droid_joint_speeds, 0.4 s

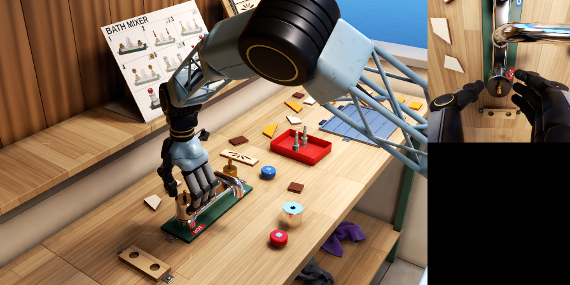R joints -35 51 -48 97 45 54 152, 761 37 103, 0 0 -100, -100 4 0, 60, tips 0 -42 176, 30 40 178, 0 40 178, -30 40 178. Torso joints 573. Camera 111 793 820, 52 -70 -49, -81 -59 -2

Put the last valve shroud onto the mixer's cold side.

[0.07, -0.26, 0.12, 0.02, -0.32, 0.03, -0.89, 0.60, 0.000, 0.000, 0.000, 0.000, 0.000, 0.000, 0.000, 0.000, 0.000, 0.000, -0.001, 0.002, 0.003]
